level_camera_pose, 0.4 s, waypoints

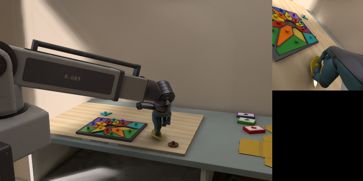R 83 462 1125, 0 100 0, 3 0 100, 0, tips 17 35 104, 19 58 104, 7 33 76, -8 29 69, -17 31 61. Base. Camera 489, 0 24 97, 100 0 0
R521615531500600500503500600000t500500500i500500500m500500500r500500500l500500500 B500500500

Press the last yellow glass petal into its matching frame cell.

R520613532500600499499501600000t500501499i500497499m500500501r500500499l501500501 B500499500
